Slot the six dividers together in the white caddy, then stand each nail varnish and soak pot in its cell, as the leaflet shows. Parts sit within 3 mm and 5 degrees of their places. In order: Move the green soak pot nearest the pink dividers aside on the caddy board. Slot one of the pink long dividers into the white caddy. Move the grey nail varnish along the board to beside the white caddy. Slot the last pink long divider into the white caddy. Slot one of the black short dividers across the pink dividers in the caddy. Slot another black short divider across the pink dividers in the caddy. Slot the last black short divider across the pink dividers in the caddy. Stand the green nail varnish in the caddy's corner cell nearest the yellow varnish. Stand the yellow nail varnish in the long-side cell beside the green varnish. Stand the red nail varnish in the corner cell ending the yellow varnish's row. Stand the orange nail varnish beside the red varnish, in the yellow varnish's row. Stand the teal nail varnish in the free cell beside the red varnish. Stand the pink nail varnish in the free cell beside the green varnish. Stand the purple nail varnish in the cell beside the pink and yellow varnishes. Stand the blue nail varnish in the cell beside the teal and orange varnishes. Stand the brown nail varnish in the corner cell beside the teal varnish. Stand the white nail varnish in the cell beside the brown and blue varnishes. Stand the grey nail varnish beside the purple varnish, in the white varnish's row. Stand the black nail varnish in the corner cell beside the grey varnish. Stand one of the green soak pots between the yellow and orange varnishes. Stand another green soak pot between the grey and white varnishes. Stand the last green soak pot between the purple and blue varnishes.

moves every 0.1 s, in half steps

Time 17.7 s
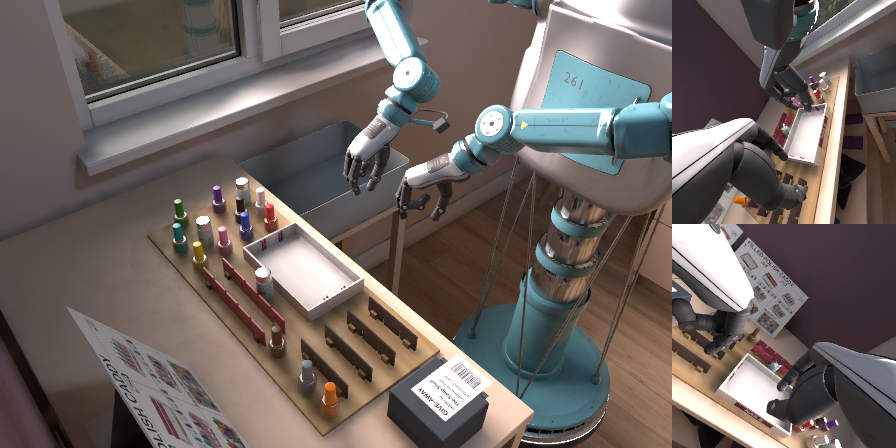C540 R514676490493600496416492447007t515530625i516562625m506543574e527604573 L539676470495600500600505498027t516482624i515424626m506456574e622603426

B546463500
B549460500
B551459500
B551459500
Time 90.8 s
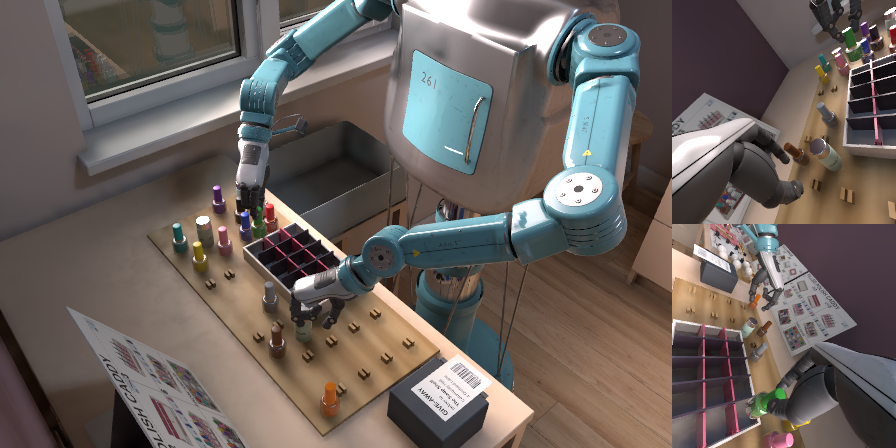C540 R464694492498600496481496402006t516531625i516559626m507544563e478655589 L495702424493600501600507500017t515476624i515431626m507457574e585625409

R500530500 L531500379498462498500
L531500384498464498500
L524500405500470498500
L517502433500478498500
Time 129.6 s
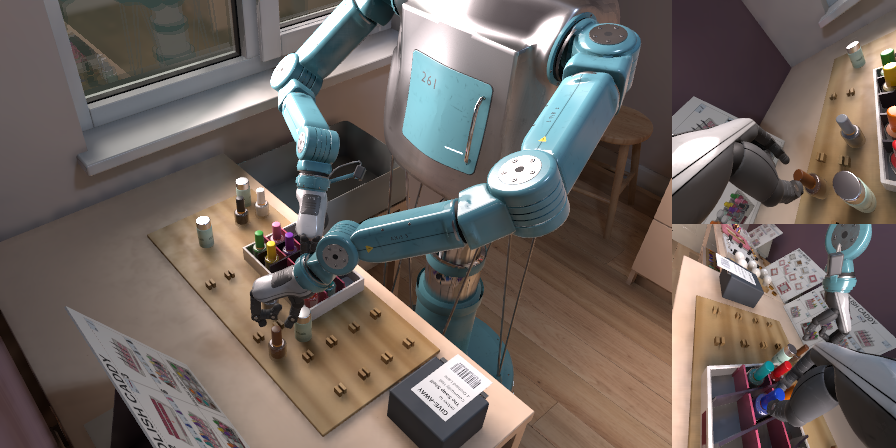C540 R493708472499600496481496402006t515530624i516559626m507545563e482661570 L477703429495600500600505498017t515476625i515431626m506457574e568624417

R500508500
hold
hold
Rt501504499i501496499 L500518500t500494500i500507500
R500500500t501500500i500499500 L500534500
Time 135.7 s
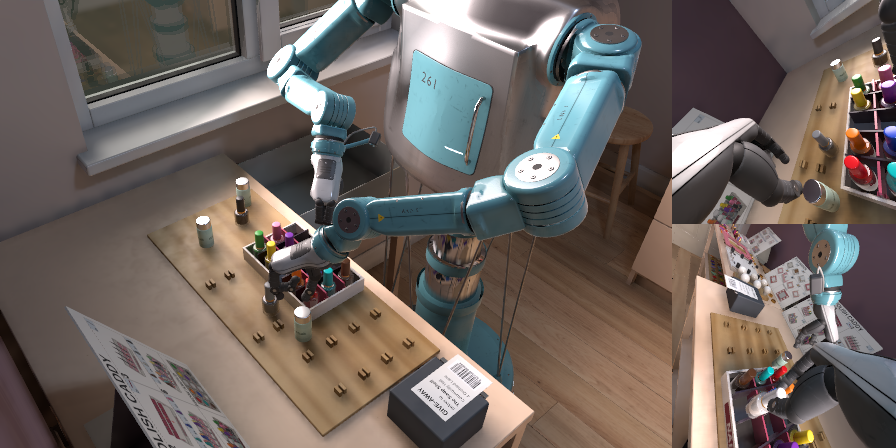C540 R500694482499600496480496402005t516533625i516561626m507545563e480659576 L485698440495600500600505498017t515475624i515430626m506457573e572621413

R515510481 L500500500
R504516494
R500514500
hold
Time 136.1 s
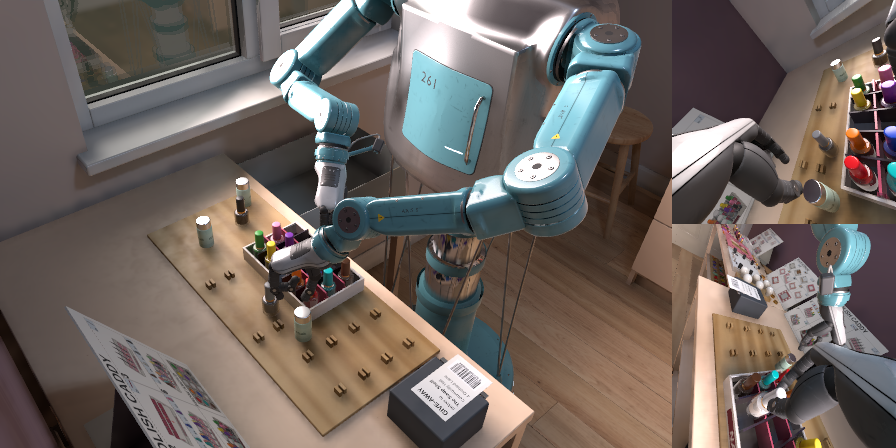C540 R502696480499600496481495402005t516533625i516561626m507545563e481660574 L485698440495600500600505498017t515475624i515430626m506457573e572621413

hold
hold
R500518500502500502500
R500536500504500502500
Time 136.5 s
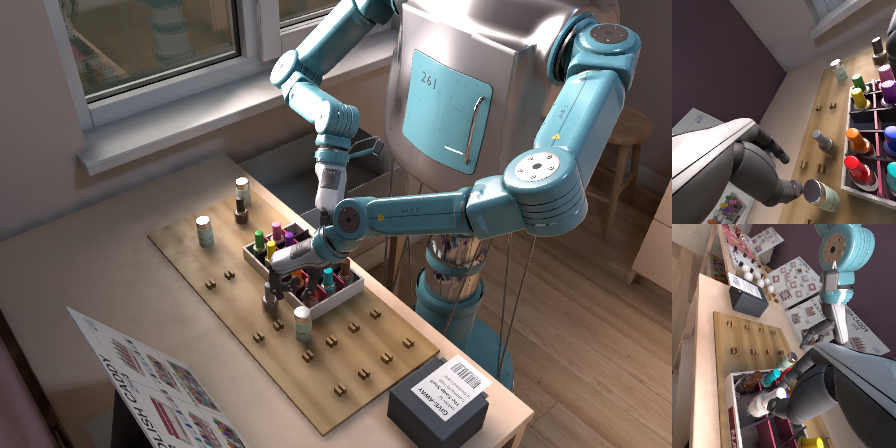C540 R502699480498600496481496402005t516533625i516561626m507545563e482661574 L485698440495600500600505498017t515475624i515430626m506457573e572621413

R502548500
R502550500
R500538500
R500522500
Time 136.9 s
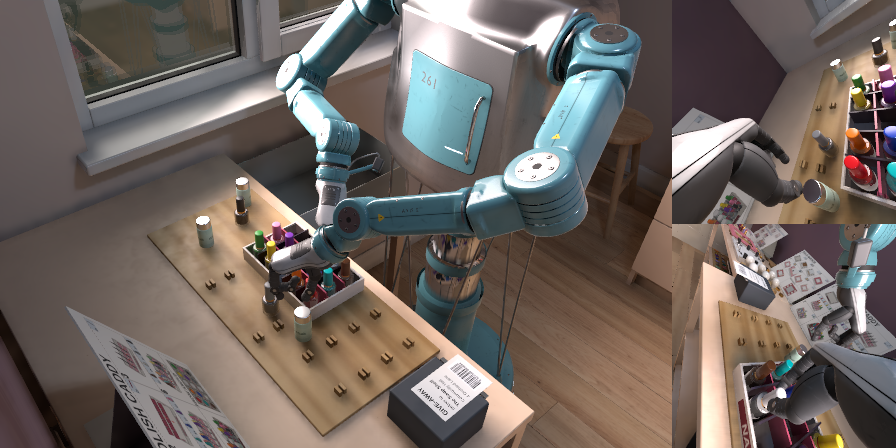C540 R502707480498600497481497402005t516533625i516561626m507545563e485663575 L485698440495600500600505498017t515475624i515430626m506457573e572621413

R500508500
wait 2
Rt500505499i500495499
R500500500t500501500i500499500
Rt500499500i500501500
Rt500498500i500502500
Rt500498500i500502500
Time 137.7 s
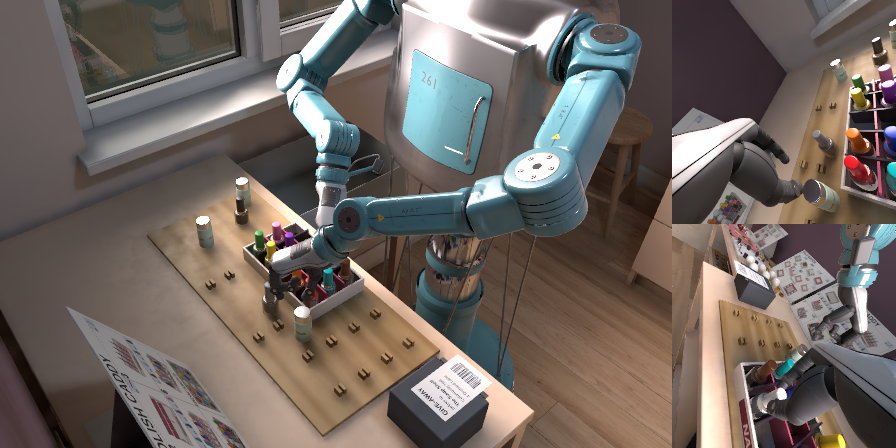C540 R502708480498600497481497402008t515530625i515563626m507545563e485663575 L485698440495600500600505498017t515475624i515430626m506457573e572621413

R500496500t500497500i500503500 L498500502
R500478500t500494500i500506500m500498503 L491500512
R496462502i500505499m500497505 L479500527
R483460513m500499507 L460500550
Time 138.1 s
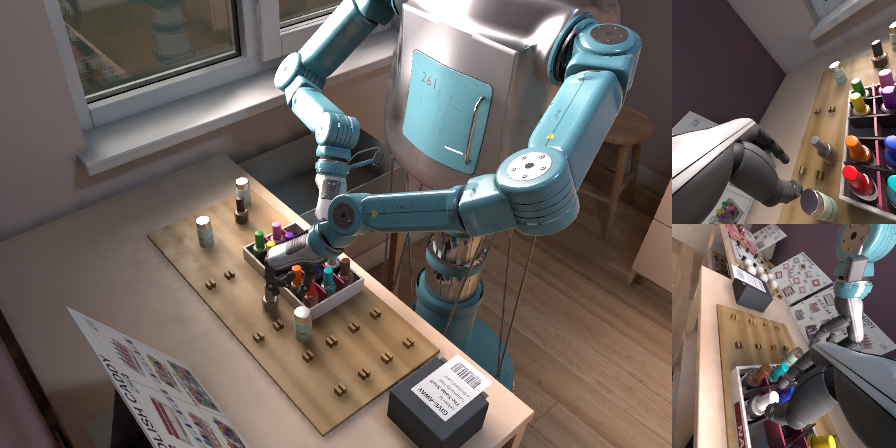C540 R502703480498600497481497402015t515525625i515568625m507542567e484662574 L482699444495600500600505498017t515475624i515430626m506457573e570622415

R465468530500502500500m500500506 L447500566e442510543
R438482553500504500500m499501506 L449502562
R415494570500506500500m499500502e466446586 L462508546
R403500578500506498500m500500502 L481520525
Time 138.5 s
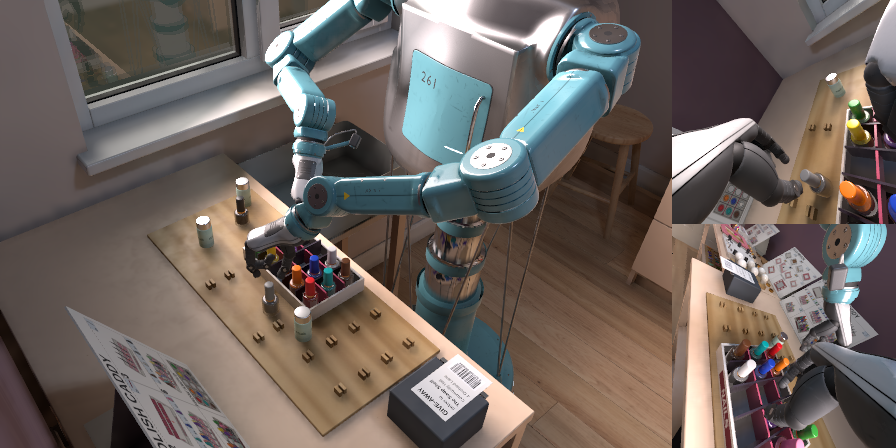C540 R488700492498600497478497403016t515524625i515569625m506543572e478655586 L472700456496600500600504498017t515475624i515430626m506457573e559624423

R400500583498504498500m500501502 L494528508
R398500585498504500500 L500520500
R398500583500506500500 L500508500
R400500583500506500500
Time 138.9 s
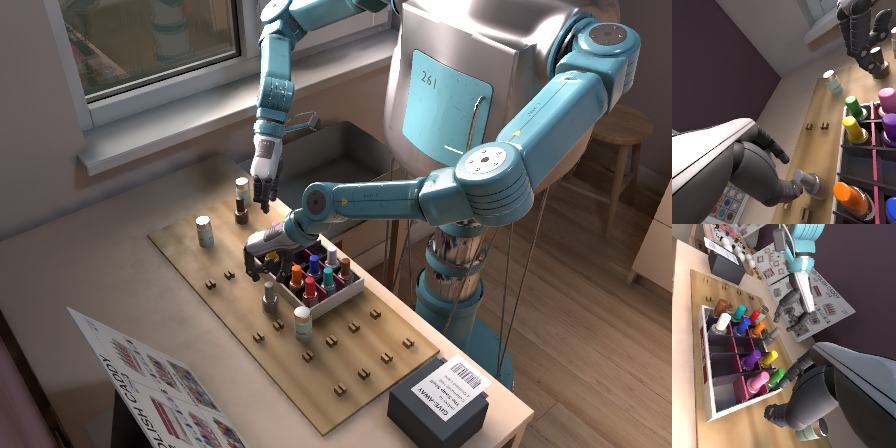C540 R466700510498600496474496403017t515524625i515569625m506544574e475640605 L472703456495600500600505498017t515475624i515430626m506457573e558627425

R404500580500506500500
R421500566500506500500
R442502547
R469514525
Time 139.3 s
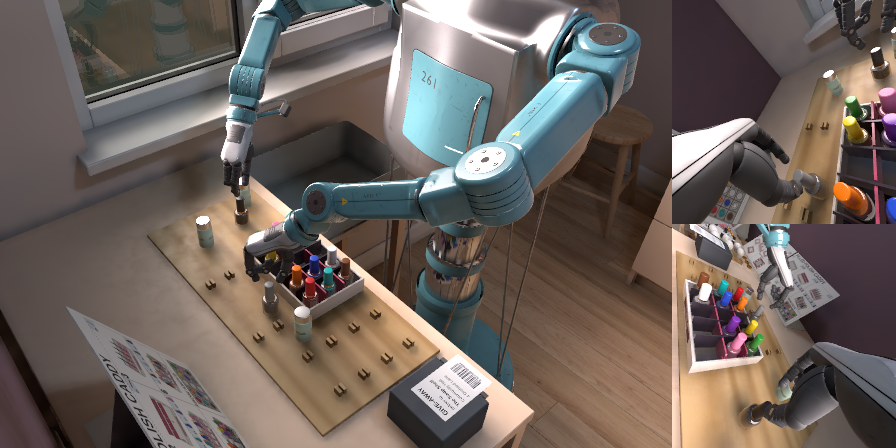C540 R451700523498600496471496404017t515524625i515569625m506544574e475629614 L472703456495600500600505498017t515475624i515430626m506457573e558627425

R488522509
R500518502500500500500
R500508500
hold
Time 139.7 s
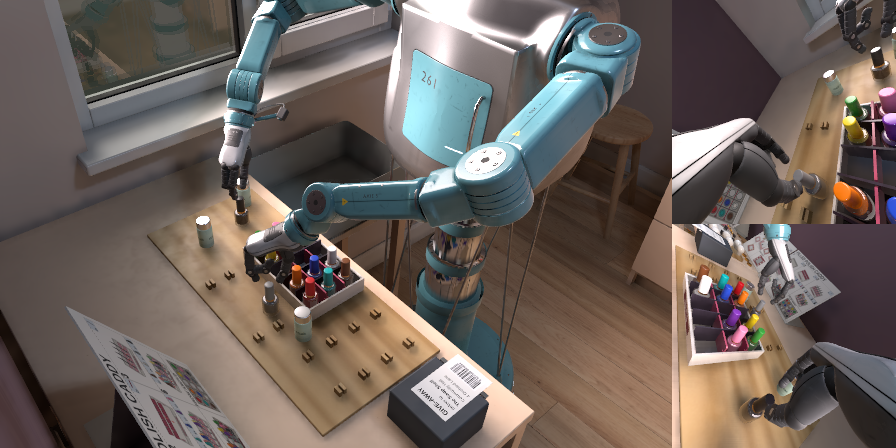C540 R451703523498600496471495404017t515524625i515569625m506544574e475630613 L472703456495600500600505498017t515475624i515430626m506457573e559627425

hold
L500518500t500497500i500505499
L500536500t500495500i500507500
L500536500t500495500i500507500
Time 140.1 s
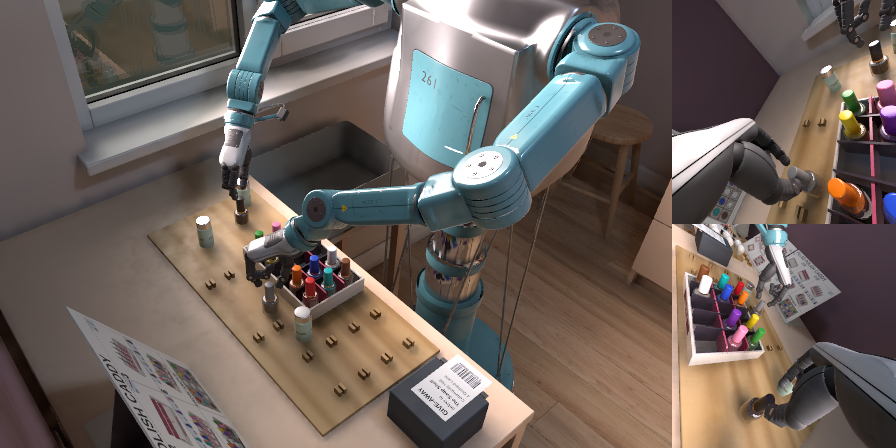C540 R451703523498600496471495404017t515524625i515569625m506544574e475630613 L472708456496600501600504498011t515472624i515435626m506457574e558629426

L500524500t500495500i500506500
Lt501496500i501507500
Lt500495500i501507500
L500500500t501498499i501504499
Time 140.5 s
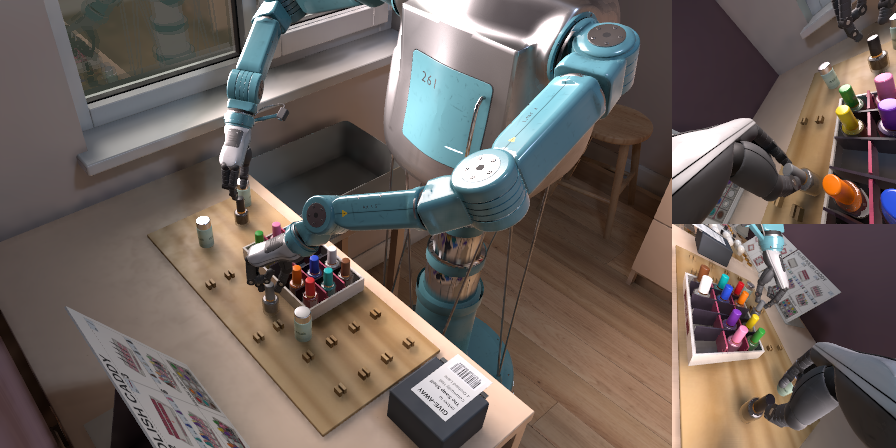C540 R451703523498600496471495404017t515524625i515569625m506544574e475630613 L472710456495600500600505498006t515469625i516440627m506457574e558631428

L500498500t501493498i501507497m500500498
L500484500t501492497i501508496m500500497
L500460502t500490497i501509497m500500497
L504424508m500500497e503452476
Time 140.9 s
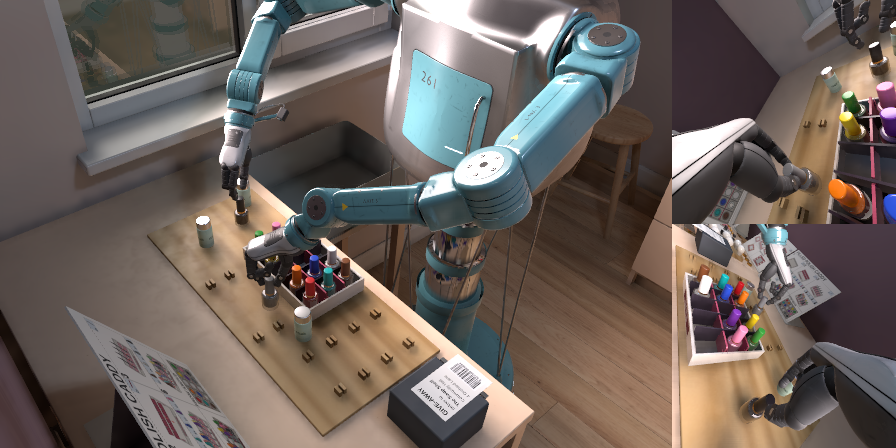C540 R451703523498600496471495404017t515524625i515569625m506544574e475630613 L472704456495600500600505498005t515469624i516440625m507457571e559629426

L509398522m500500497e503438474
L520402553t501491498m500500497e497446484
L532426585e492468498
L541460608m500500497e481492515
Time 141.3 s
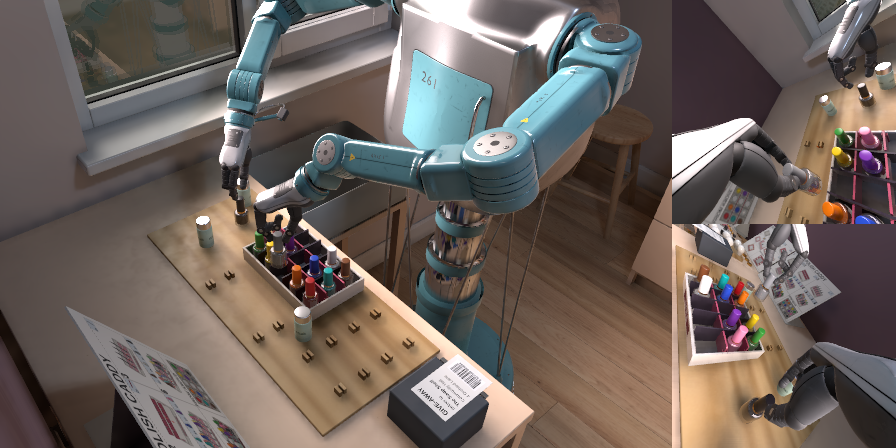C540 R451703523498600496471495404017t515524625i515569625m506544574e475630613 L477686469495600500600505498005t515469624i516440626m507457568e559619423

L543484618e473510527
L545500616e468518537
L541504606500500500500m500500497
L532524581
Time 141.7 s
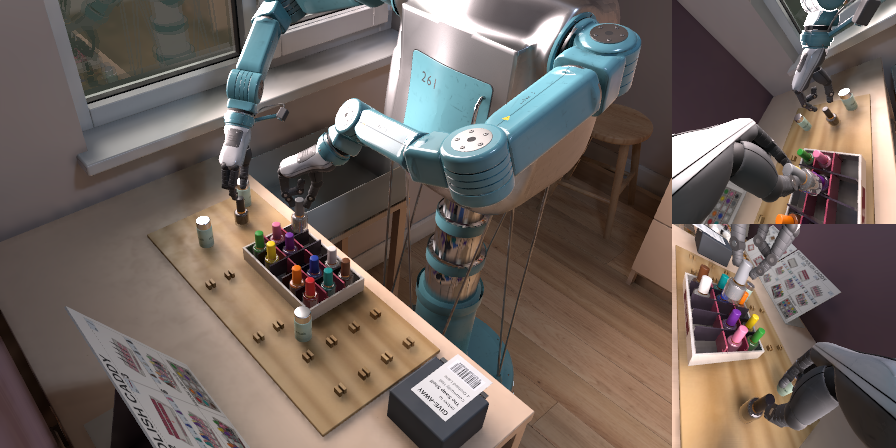C540 R451703523498600496471495404017t515524625i515569625m506544574e475630613 L486685490495600500600505498005t515469624i516440626m507456565e553622430

L520546551
L509554522m500499499
L502548506
L500528500
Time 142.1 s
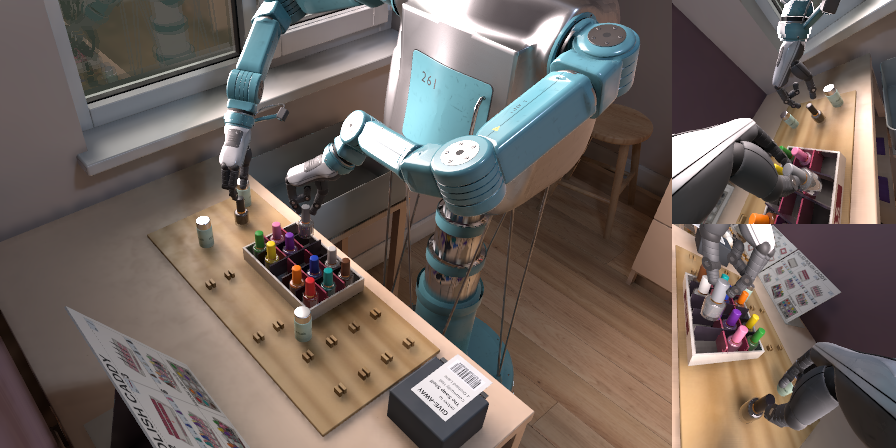C540 R451703523498600496471496404017t515524625i515569625m506544574e475630613 L488695497495600500600505498006t515469624i516440626m507456563e551630435

L500510500
hold
hold
L500516500
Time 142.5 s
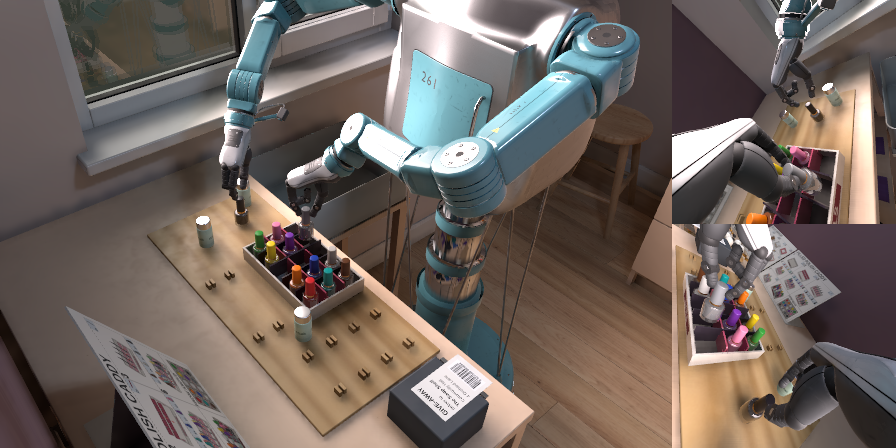C540 R451703523498600496471495404017t515524625i515569625m506544574e475630613 L488697497495600500600505498006t515469624i516440626m507455563e552631435

L500534500e500514508
L500548500e502520510
L500550500
L500538500
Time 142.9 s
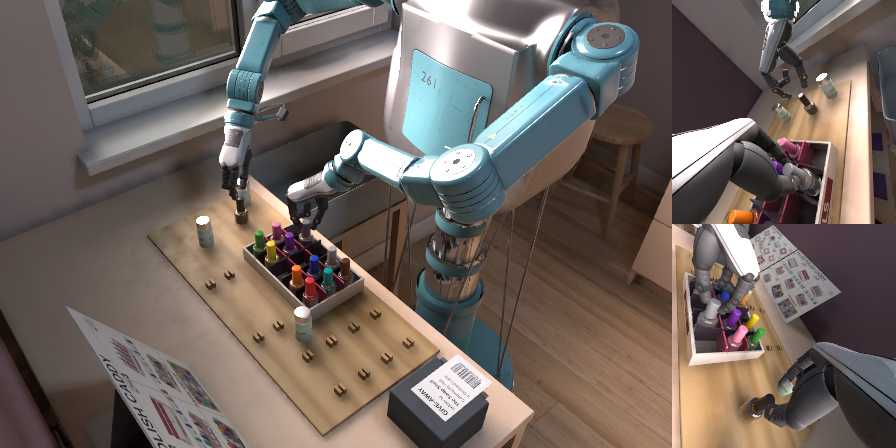C540 R451703523498600496471496404017t515524625i515569625m506544574e475630613 L488706497495600500600505498006t515469624i516440626m507455563e552635437

L500520500
L500508500
hold
hold
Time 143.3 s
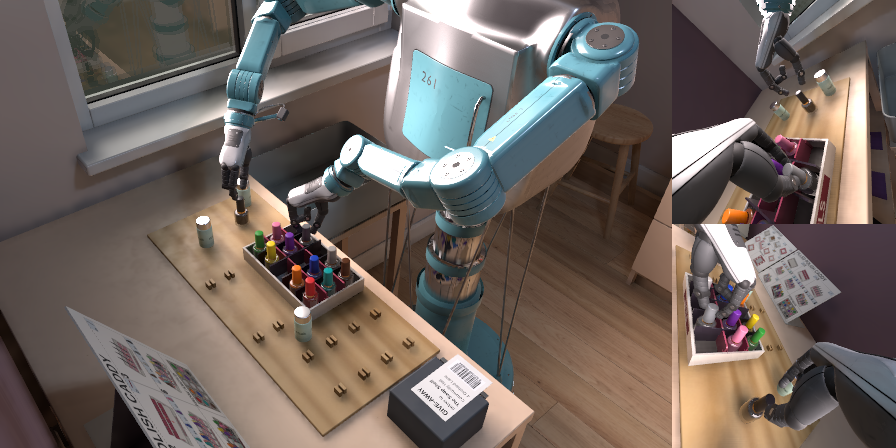C540 R451703523498600496471495404017t515524625i515569625m506544574e475630613 L488708497495600500600505498006t515469624i516440626m507455563e553637438

hold
R500518500t500507499i500496500 Lt501495499i501504499
R500534500 L500498500t500499500i500501500
R500536500 Lt500501500i500499500
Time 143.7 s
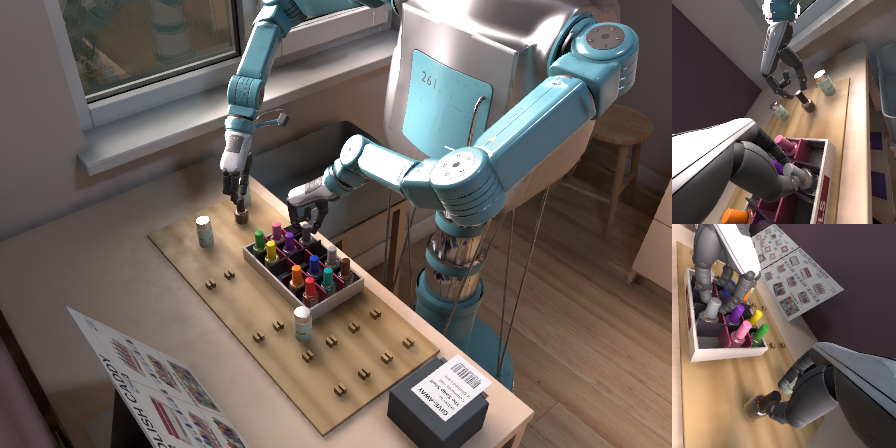C540 R451707523498600496471496404010t515530624i516566625m506544574e476632613 L488708497495600500600505498007t515469625i516439626m507455563e553637438

R500524500t500504500i500496500 Lt500502500i500498500
R500512500i500496500 Lt500502500
Rt500503500i500496500 L500494500t500503500i499497500
Rt500499500i500496500 L500478500t500508500i499491500m500500503
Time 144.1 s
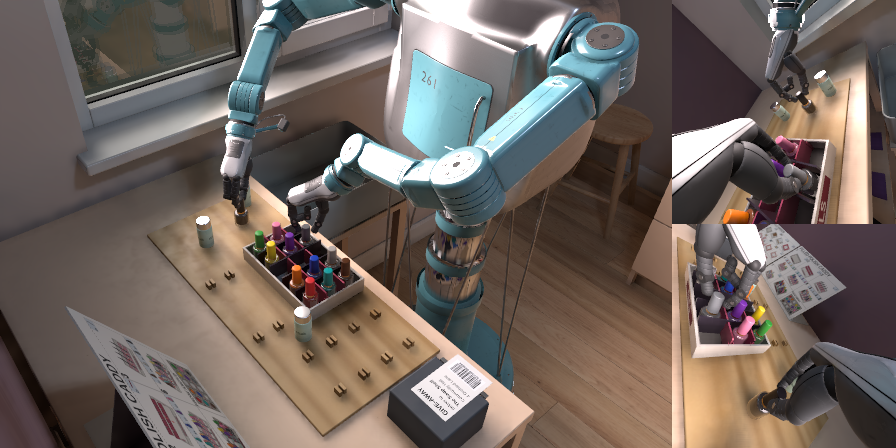C540 R451710523498600496471495404006t515532624i516563625m506544574e476634612 L488707497495600500600505498011t514472625i515437626m507455563e553636437

R500498502t500503499i500497499m500500499 L500464494t501511500i500487500m500501504
R500482500t501507498i501494498m500500497 L501462474t501508500m500501508
R504462498t501509498 L502470450m499501507e514468461
R521436487500498500500i501494498m500500497 L500484414m499500506e532466445
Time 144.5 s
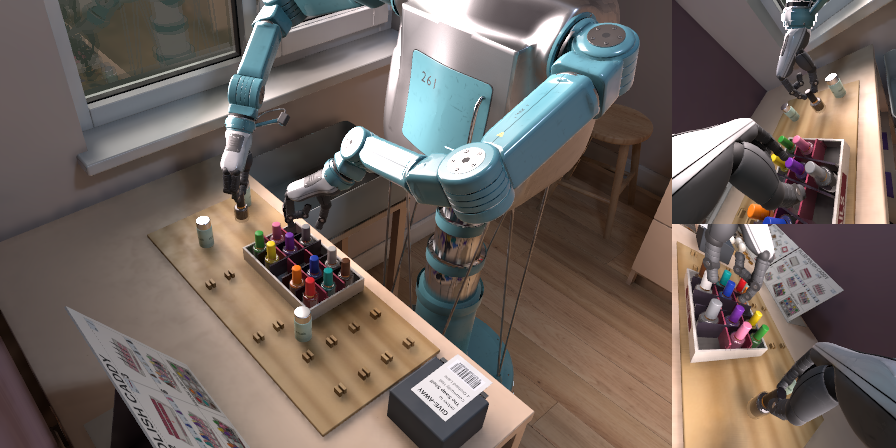C540 R452704523498600496471496404005t516533624i516562625m506544572e476632613 L488700490495600500600505498026t515481625i515425626m506457571e554631432

R545424474500496500500m500500497 L501496384e549468436
R574440459500494500500t500507498m500500497 L502500368m500500502e557468435
R596468446500492500500m500500497 L504500364e557466441
R603490441500490500500 L502500364e554466450
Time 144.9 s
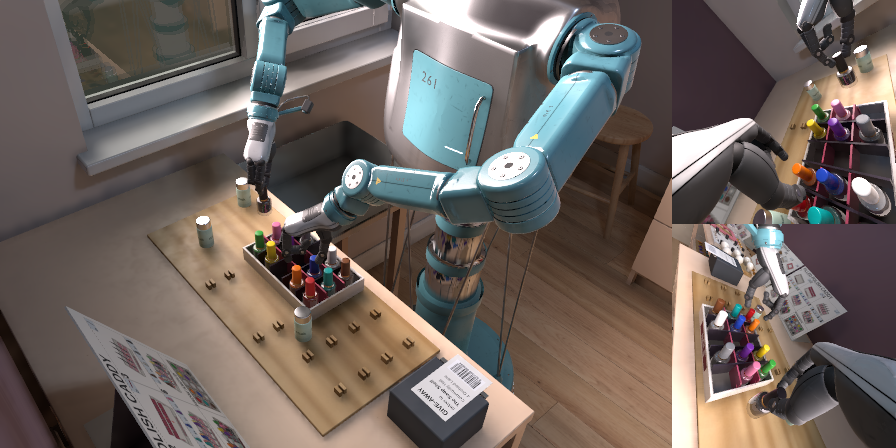C540 R465694515498600496475495403005t515533624i516562625m506544569e475632611 L489700466495600500600505498026t515482625i516424626m506457574e565624419

R596496446500490500500m500500497 L502500368e546466460
R572500461500492498500 L503502390e531474475
R545502476 L500506418e519480485
R520510489m500500497 L500520456
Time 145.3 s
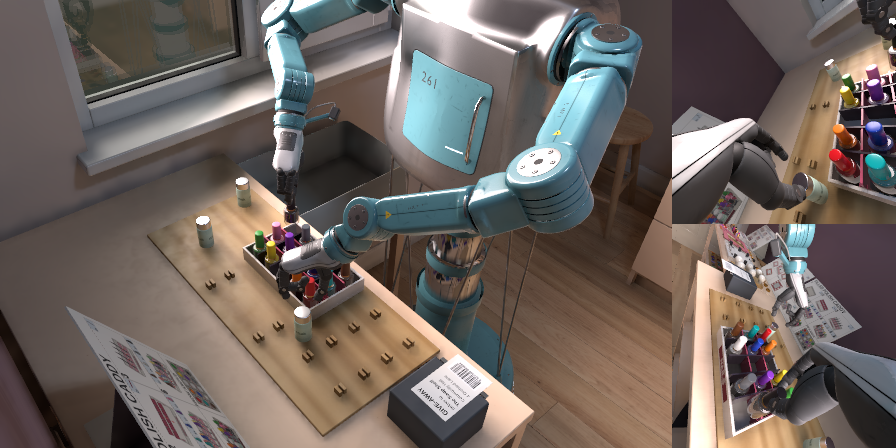C540 R481694506499600496480495402005t515533624i516562625m506544566e475641604 L489701441495600500600505498026t515482625i516424626m506457574e572619413

R506518496 L499532484
R500514500 L500524498
hold
hold
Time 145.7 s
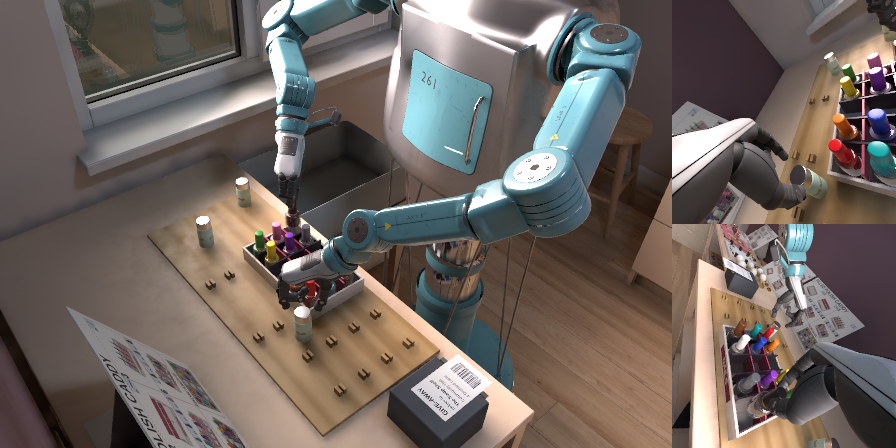C540 R481696506499600496480496402005t515533624i516562625m507544563e476643603 L489705440495600500600505498026t515482625i516424626m506457574e572621413

hold
hold
hold
L500500502
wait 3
R502518502
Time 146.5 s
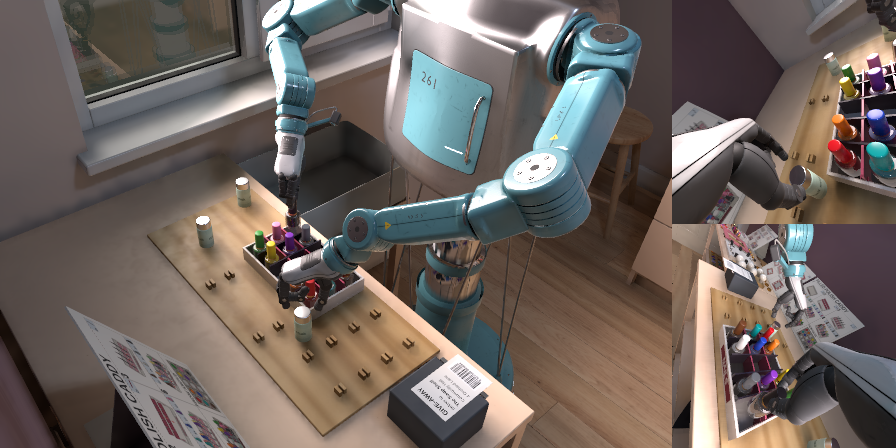C540 R481696506499600496480496402005t515533624i516562625m507544563e476643603 L489705440495600500600505498026t515482625i516424626m506457574e572621413

R502538504
R502550504
R500550500
R500538500
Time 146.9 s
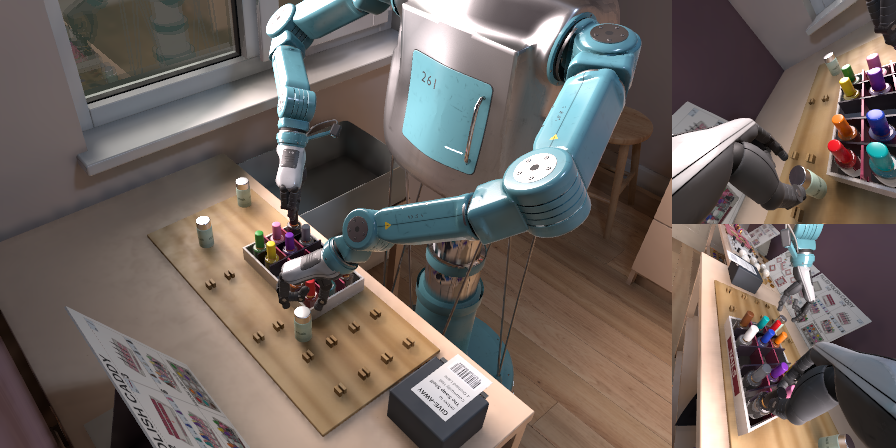C540 R482705506499600496480495402005t515533624i516562625m507544563e478646603 L489705440495600500600505498026t515482625i516424626m506457574e572621413

R500522500e500502496
hold
hold
hold
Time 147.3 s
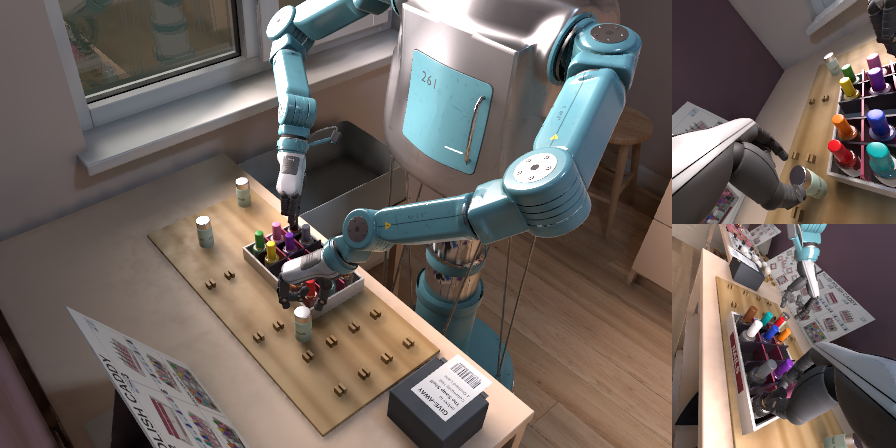C540 R482708506499600496480495402005t515533624i516562625m506544563e478646603 L489705440495600500600505498026t515482625i516424626m506457574e572621413

Rt500503499i500496499 L500516500t500494500i500507500
Rt500499500i500499500 L500530500
R500498500i500501500 L500530498t500494500i500507500
Rt500499500i500502500 L500520498t500495500i500507500
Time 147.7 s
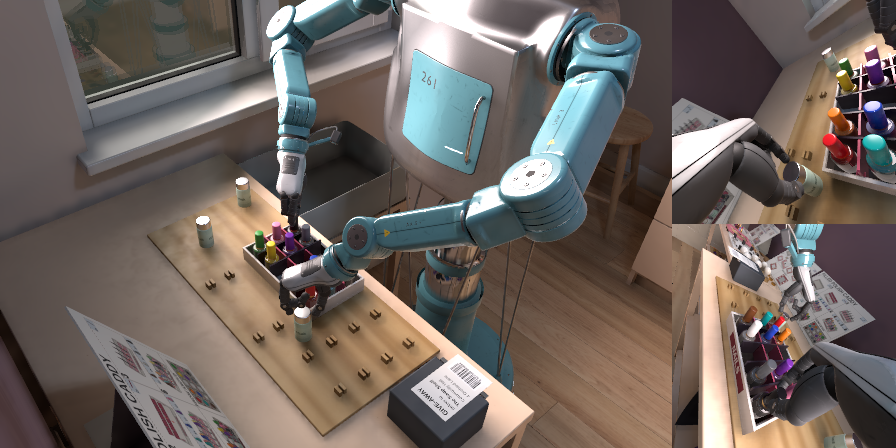C540 R482708506499600496480496402006t515532624i515563625m507544563e478646603 L489709440495600500600505498018t515476625i516431626m506457574e572624414

Rt500498500i500503500 Lt500495500i500507500
R500496500t500497500i500503500 Lt500499499i500503499
R500478500t500490500i500508500m500500502 Lt500495499i500506498m500500499
R496460504t500488500i500510500m500500506 L500498500t501491498i501510497m500500497
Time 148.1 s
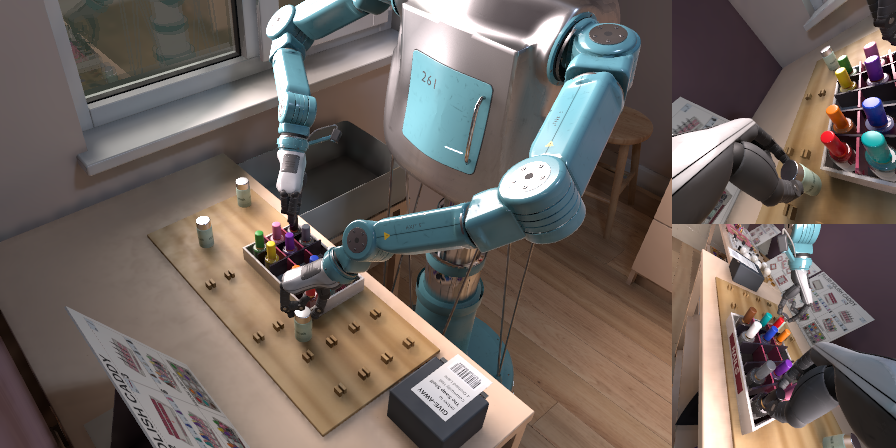C540 R482707506499600496480496402010t515530624i515566625m506544563e478646603 L489710440495600500600505498016t515475625i515433626m506457574e572625415

R481460521500504500500i500508500 L500480500i501509498
R460472544500508500500m500500506 L500454502i501509498m500500497
R433486571500512500500m500500505 L497416512500496500500t500491498m500500497e501444486
R414494594500514500500m500500504 L489392531500492500500m500500497e494434490
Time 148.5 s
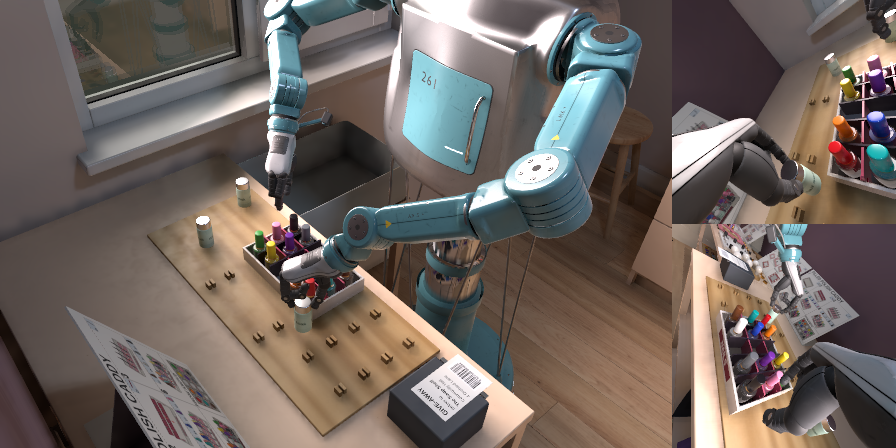C540 R474700515499600496475495403026t515519624i515575625m506544571e477636611 L489701441495600500600505499015t515475625i515434626m506457570e573619413

R405498604500516500500m500500503 L479404567500484500500e470456509
R405500604500516500500 L469434602500474498500m500500497e443486533
R418502590500514500500 L461466620500470498500e419510558
R437506569500512500500 L461490622500470500500e415526572
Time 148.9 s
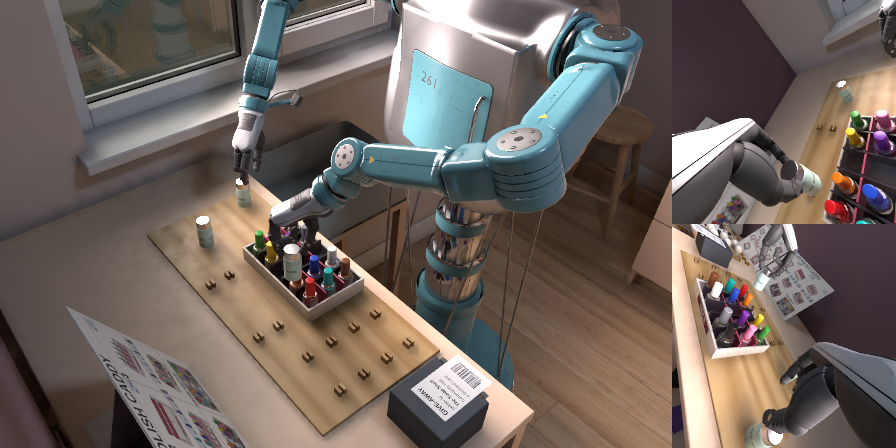C540 R455700536498600496465495406026t515518624i515575625m506544574e479619623 L483686460496600499599504515015t515475625i515434626m506457567e562614419

R464520538 L470520595500476502500m500500497e431536569
R487530515 L481542561500484502500
R498524502 L491554528500492500500
L498550508m500499499
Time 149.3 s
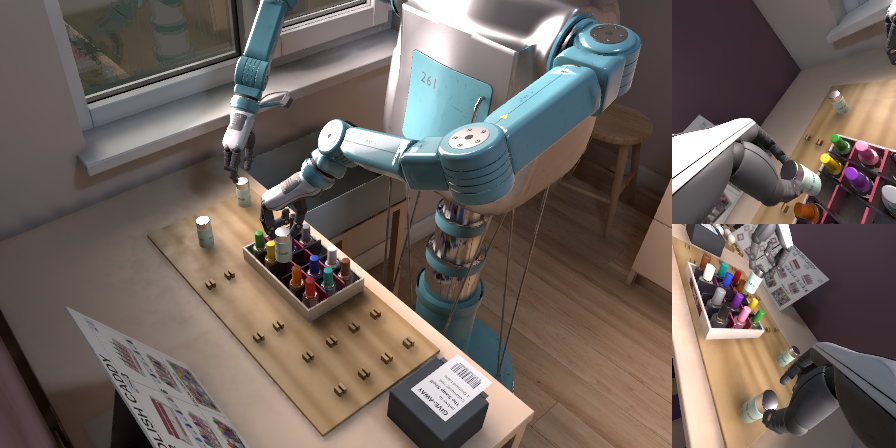C540 R450704541498600496462495408026t515518624i515575625m506544574e480619623 L478693474496600499596505528015t515475625i515434626m506457564e552622430

L500532500
hold
hold
hold
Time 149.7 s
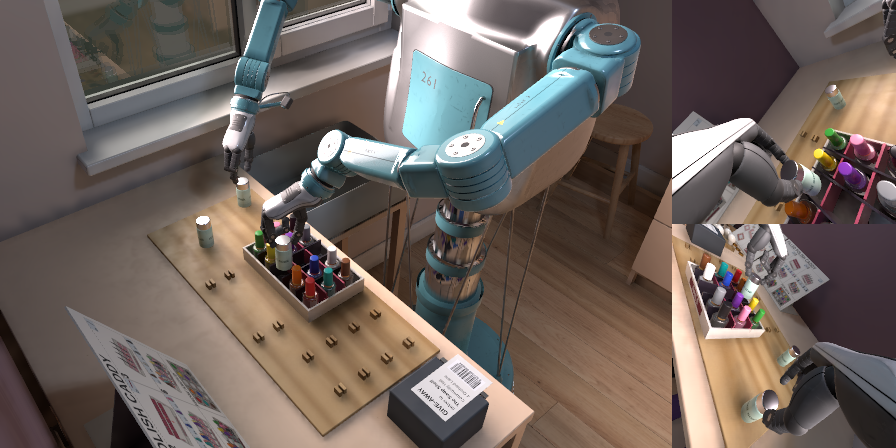C540 R450704541498600496462495408026t515518624i515575625m506544574e480619623 L478697474496600499596505528015t515475625i515434626m506456563e552625431

L498516500502500498500
L498536502
L500550502e499524514
L500552500
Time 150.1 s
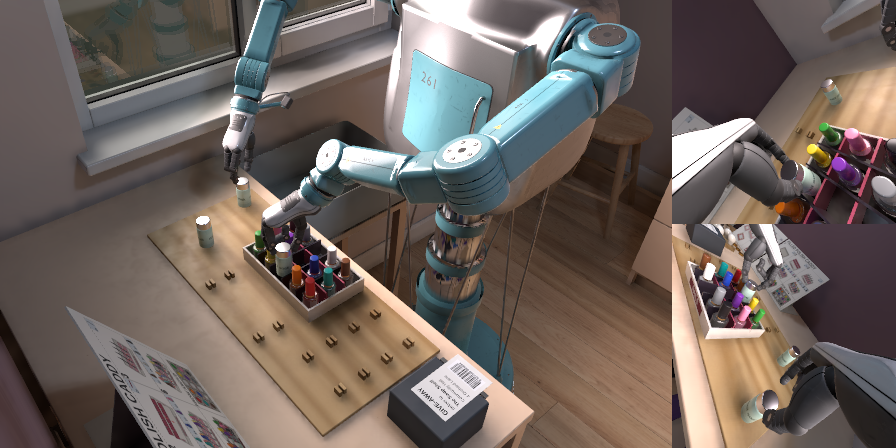C540 R450704541498600496462495407026t515518624i515575625m506544574e480619623 L478703475497600500596503528015t515475625i515434626m506456563e552628433

L500538500
L500522500
hold
L500502500
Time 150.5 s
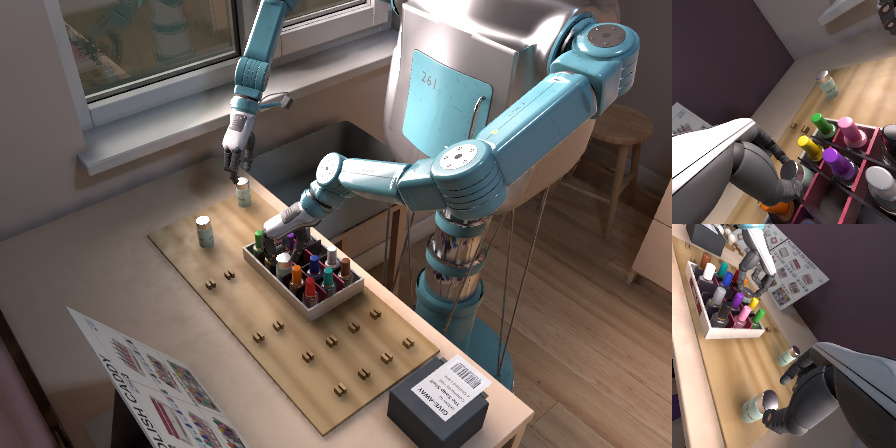C540 R450704541498600496462495407026t515518624i515575625m506544574e480619623 L478709475496600500596503528015t515475625i515434626m506456563e552632435

hold
hold
R500516500t500505500i499496500 Lt500496499i500504499
R500530502 L500498500t501500500i500501500
R500530502i500496500 Lt500501500i500499500
